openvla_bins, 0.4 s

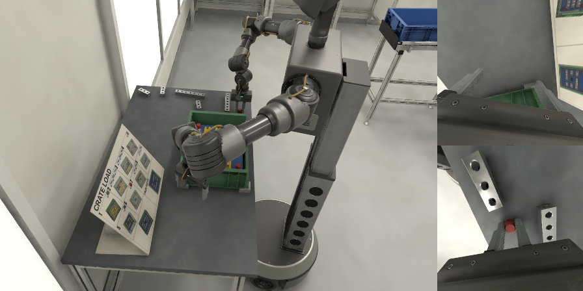R 118 -199 1795, -5 73 68, -100 -7 1, 23. L -104 172 1247, -5 73 68, -85 -39 36, 110. Base. Camera 1096, 5 -73 -68

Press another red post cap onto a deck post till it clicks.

129 111 112 128 128 128 0 128 128 128 128 128 128 255 128 128 128
